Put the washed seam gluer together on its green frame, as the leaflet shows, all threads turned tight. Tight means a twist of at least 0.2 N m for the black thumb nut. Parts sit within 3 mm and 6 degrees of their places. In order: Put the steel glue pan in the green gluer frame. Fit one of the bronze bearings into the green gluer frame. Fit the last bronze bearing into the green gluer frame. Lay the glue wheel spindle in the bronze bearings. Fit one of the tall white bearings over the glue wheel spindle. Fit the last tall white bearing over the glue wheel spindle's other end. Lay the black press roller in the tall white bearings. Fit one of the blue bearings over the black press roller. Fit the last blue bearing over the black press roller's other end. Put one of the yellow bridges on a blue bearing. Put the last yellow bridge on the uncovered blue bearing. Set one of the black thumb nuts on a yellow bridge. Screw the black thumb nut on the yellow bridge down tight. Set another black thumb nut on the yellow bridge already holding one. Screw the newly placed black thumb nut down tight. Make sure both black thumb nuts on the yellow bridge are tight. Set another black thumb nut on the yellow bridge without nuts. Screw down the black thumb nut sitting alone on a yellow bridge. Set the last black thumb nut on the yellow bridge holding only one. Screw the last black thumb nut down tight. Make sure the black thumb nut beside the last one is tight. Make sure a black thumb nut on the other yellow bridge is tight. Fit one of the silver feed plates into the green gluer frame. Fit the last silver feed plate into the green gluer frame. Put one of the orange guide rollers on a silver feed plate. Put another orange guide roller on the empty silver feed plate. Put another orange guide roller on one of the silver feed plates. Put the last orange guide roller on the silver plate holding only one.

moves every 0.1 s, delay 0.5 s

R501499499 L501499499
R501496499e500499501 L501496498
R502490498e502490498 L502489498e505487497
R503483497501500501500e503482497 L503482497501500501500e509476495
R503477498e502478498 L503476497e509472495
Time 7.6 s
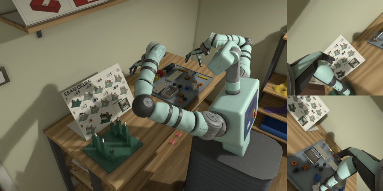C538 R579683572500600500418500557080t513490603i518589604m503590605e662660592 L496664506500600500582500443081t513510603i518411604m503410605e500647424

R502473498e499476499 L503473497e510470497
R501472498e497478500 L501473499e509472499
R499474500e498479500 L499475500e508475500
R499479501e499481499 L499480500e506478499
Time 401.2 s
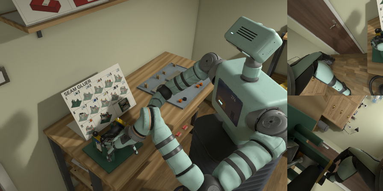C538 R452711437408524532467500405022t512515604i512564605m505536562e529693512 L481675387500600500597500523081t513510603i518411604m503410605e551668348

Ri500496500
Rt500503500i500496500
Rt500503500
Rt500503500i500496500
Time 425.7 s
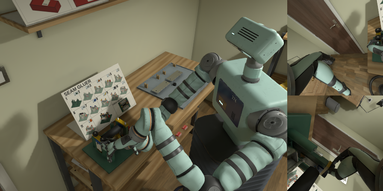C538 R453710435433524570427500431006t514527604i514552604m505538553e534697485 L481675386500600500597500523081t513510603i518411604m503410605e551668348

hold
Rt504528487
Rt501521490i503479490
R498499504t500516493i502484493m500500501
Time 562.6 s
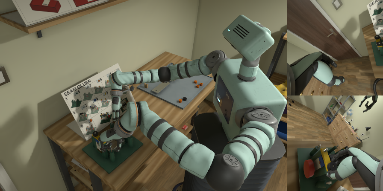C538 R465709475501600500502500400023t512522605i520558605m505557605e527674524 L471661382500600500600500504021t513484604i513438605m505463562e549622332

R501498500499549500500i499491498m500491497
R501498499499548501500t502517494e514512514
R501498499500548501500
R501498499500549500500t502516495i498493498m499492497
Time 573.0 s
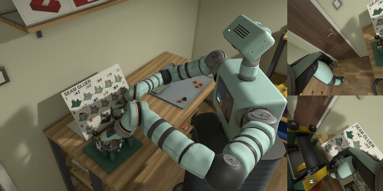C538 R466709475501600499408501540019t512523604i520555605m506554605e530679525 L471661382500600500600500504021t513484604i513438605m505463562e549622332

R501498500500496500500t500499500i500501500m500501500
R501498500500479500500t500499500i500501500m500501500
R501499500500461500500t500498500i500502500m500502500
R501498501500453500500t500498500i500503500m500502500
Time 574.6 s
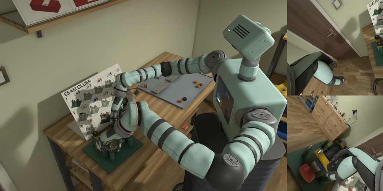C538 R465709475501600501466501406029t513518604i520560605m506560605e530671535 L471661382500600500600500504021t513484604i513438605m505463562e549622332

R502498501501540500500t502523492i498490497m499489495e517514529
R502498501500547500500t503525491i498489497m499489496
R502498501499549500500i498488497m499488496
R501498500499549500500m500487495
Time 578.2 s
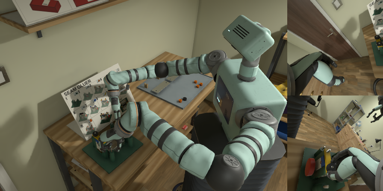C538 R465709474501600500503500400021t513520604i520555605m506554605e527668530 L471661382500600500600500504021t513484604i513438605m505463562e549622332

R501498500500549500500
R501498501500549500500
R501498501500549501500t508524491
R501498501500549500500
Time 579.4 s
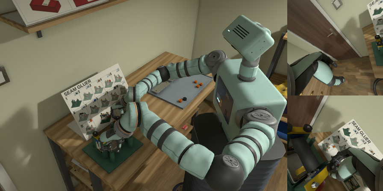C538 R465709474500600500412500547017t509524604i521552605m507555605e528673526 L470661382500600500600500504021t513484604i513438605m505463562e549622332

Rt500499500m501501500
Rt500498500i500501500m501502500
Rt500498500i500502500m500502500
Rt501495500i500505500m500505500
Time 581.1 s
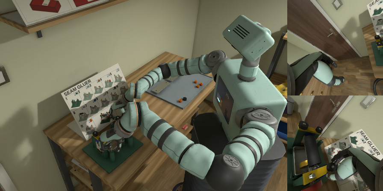C538 R465709474500600500400500503030t512518605i520561605m506561606e531672535 L471661382500600500600500504021t513484604i513438605m505463562e549622332

Rt500505500i500495500
Rt500505500i500495500m500494500
Rt500499500i500495500m500494500
Rt500505499i499497500m500497499
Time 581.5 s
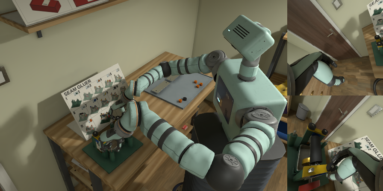C538 R465709474500600500400500496029t512518605i520560605m506560606e532672537 L471661382500600500600500504021t513484604i513438605m505463562e549622332

Rt502518495i499492498m499492496
Rt503529488i498488495m499488493
R502498500t504532486i498486494m499486493
R501498500500506500500t504532486i497484494m499484493
R501498500500514500500t504530486
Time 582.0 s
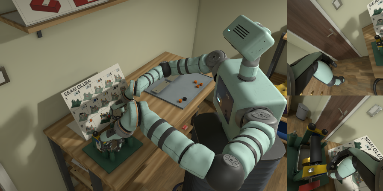C538 R465709474500600500400500496020t513522605i520555606m506554606e532672537 L471661382500600500600500504021t513484604i513438605m505463562e549622332

R501498500500517500500
R501498501500518500500m499483492
R501498501500518500500
R501498501500518500500t510530487
R501498501500518500500
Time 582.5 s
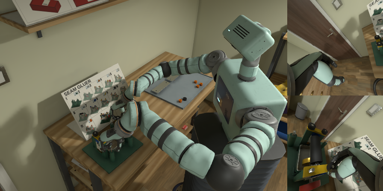C538 R466709474500600500400500500017t512524604i520554605m505554605e531672536 L471661382500600500600500504021t513484604i513438605m505463562e549622332

R501498501500517500500
R501498501501511500500t512530486
hold
hold
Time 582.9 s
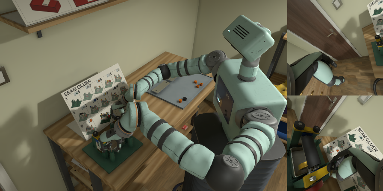C538 R465709474500600500404500530016t507525604i520554605m503553605e529674529 L471661382500600500600500504021t513484604i513438605m505463562e549622332

hold
hold
Rt513531486i497484494
hold
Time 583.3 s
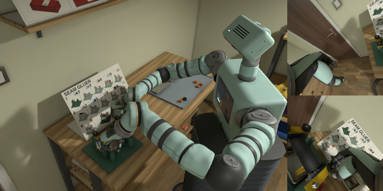C538 R465709474500600500412500548015t507525604i520553605m503552605e528674525 L471661382500600500600500504021t513484604i513438605m505463562e549622332

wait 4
Rt514531486m502486493
hold
hold
R501498499
Rt511526490i498486495m499488495
Rt504510497i499494498m499495498
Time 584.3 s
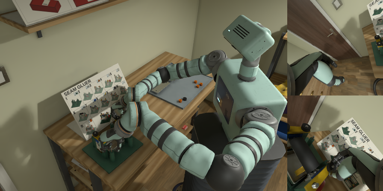C538 R466709474500600500412500547016t508525604i519554605m503552605e528674525 L471661382500600500600500504021t513484604i513438605m505463562e549622332

Rt500499500i500501500m500501500
Rt500499500m500501500
Rt501499500i500502500m500502500
Rt501499500i500502500m500502500
Rt502495500i500505500m500505500
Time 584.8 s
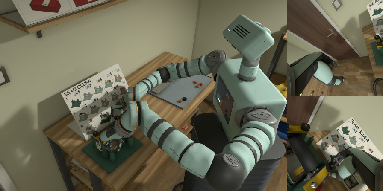C538 R466709475500600501412500548017t510524604i520554605m506553605e528674525 L471661382500600500600500504021t513484604i513438605m505463562e549622332

Rt503494500i500506500m500506499
Rt503497500i500503500
Rm500502500
R501498501500498501500t501501500i500499500
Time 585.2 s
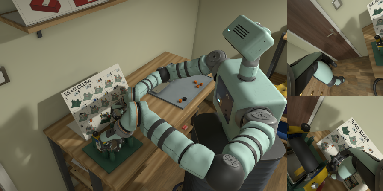C538 R466709475500600500412500548022t508521604i520556605m505555606e528674525 L471661382500600500600500504021t513484604i513438605m505463562e549622332

R501498501499486500500m500499500
R502499501499473500500t501501500
R502499501500467500500
R501498501500467500500
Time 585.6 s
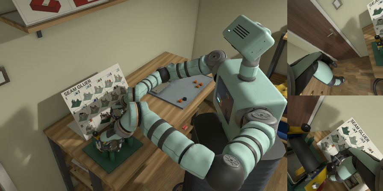C538 R465709474500600500412500548032t511517604i520562605m505561605e528674525 L471661382500600500600500504021t513484604i513438605m505463562e549622332

R501498501500478501500
hold
R501498501499499500500
R501498500t500501500i500498500m500498500
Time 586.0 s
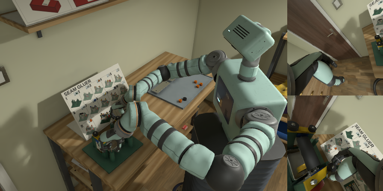C538 R466709474500600500402500522030t512518604i520561605m505561605e530673533 L471661382500600500600500504021t513484604i513438605m505463562e549622332

Rt500504500i500495500m500496500
Ri500495500m500496500
Rt500504500i500495500m500496500
Rt500503500i500495500m500496500
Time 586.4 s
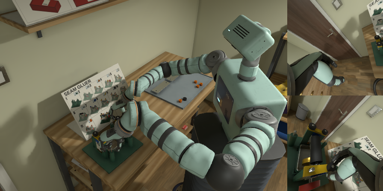C538 R466709474499600500400500496030t513518604i520561605m505561605e532673537 L471661382500600500600500504021t513484604i513438605m505463562e549622332

Rt500503500i500499500m500500501
Rt501509498i499494498m500496498
Rt502521493i498489496m500490496
R501499501500501500500t503530487i498484494m499485493
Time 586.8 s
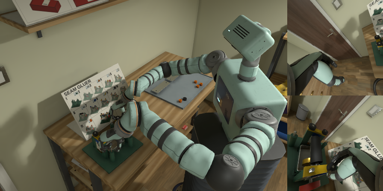C538 R466709474500600500400500496024t513521604i520557605m505557605e532673537 L471661382500600500600500504021t513484604i513438605m505463562e549622332

R501498501500507500500m499486494
R501498501500513500500t503529487i498483494m499485493e494498491
R501498501500517500500
R501498501500518500500t505529487
R501498501500517500500
R501498501500517500500
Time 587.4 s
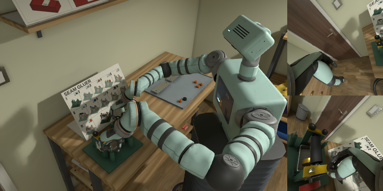C538 R466709474500600500400500498017t513524604i520554605m505555605e532673536 L471661382500600500600500504021t513484604i513438605m505463562e549622332

R501499501501518500500
R501498502501517500500t511529487
R502498502500511500500
Rt513529487i495486494
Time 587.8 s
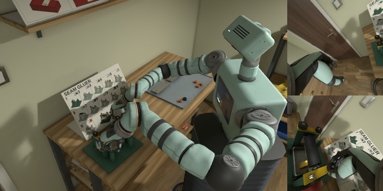C538 R466709474500600500403500523016t509525604i522552605m505554605e529673531 L471661382500600500600500504021t513484604i513438605m505463562e549622332

hold
Rt514529487i494485494
hold
hold
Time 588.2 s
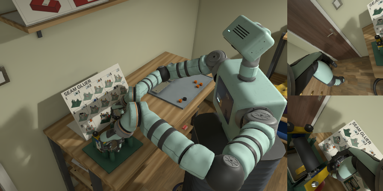C538 R465709474500600500411500546015t506525603i523551605m504555605e528674526 L471661382500600500600500504021t513484604i513438605m505463562e549622332

hold
hold
hold
hold
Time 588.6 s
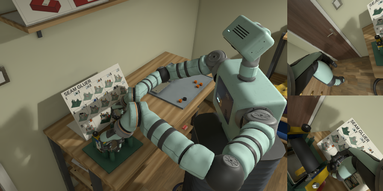C538 R466709474500600500412500547016t508525603i521553605m504555605e528674526 L471661382500600500600500504021t513484604i513438605m505463562e549622332

hold
hold
hold
hold
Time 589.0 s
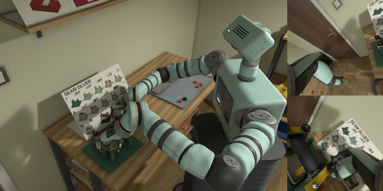C538 R466709474500600500412500547017t512524604i520554606m504554605e528674526 L471661382500600500600500504021t513484604i513438605m505463562e549622332

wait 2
Rt507525490i498485494m501489495
Rt503510497i499494498m500496498
Rt500499500i500501500m500501500
Rt500499500i499501500
Rt500498500i499502500m500501500
Rt501498500i499502500m500502500
Rt501495500i500505500m500505500
Rm501506500
Rt500497500m501503500
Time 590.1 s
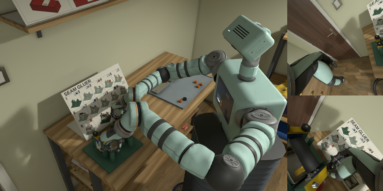C538 R466709474500600500412500547021t512522604i520556606m504555605e528674526 L471661382500600500600500504021t513484604i513438605m505463562e549622332

Rt500499500i500500499
R501499500500499500500
R501499501500487500500t500501500
R501498501500473500500
R501498501500466500500
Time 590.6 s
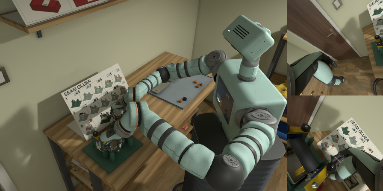C538 R466709474500600500412500548030t513518604i520561606m504561605e528674526 L471661382500600500600500504021t513484604i513438605m505463562e549622332

R501498501499466500500
R501498501499478500500
hold
R501499500500499500500
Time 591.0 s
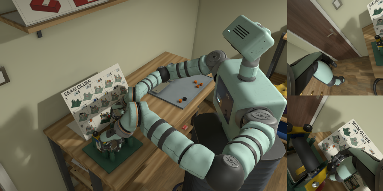C538 R465709474500600500408500540030t513517604i520560605m505561605e528674528 L471661382500600500600500504021t513484604i513438605m505463562e549622332

Rt500501500i500499500m500499500
Rt500504500i500496500m500496500
hold
Rt500504500i500497500m500496500
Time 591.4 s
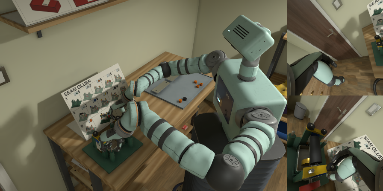C538 R465709475500600500400500496030t513518604i520560605m505561605e532672537 L471661382500600500600500504021t513484604i513438605m505463562e549622332

Rt500499500i500497500m500496500
Ri500497500m501496500
Ri500501500m501498500
Rt501511498i499497499m500496498
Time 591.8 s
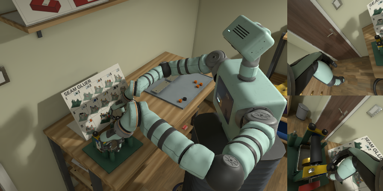C538 R465709474500600500400500496025t513520604i520558605m505558605e532672537 L471661382500600500600500504021t513484604i513438605m505463562e549622332

R502498500t502523493i499491497m499491496
Rt502525492i499489497m499490496
Rt502520493i499491497
R501498500500506500500t502521493i498490497m500489496
R501498500500514500500m500489495
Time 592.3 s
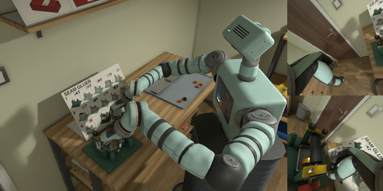C538 R465709474500600500400500496021t513521604i520556605m506554605e532672537 L471661382500600500600500504021t513484604i513438605m505463562e549622332

R501498500500517500500t503524491i498488497m500487495
R501498501500518500500t505527489i498487496m499486494
R501498501500518500500t507529487i498486495m499485493
R501499501500518500500e494499487
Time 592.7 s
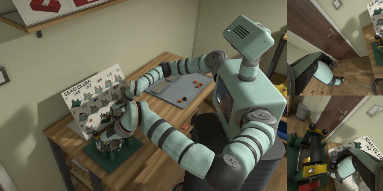C538 R466709474500600500400500500018t512524604i520555605m505554605e531673536 L471661382500600500600500504021t513484604i513438605m505463562e549622332

R501498501500518500500m499484492
R501498500500517500500t511529487
R501498501500511500500
R502498501
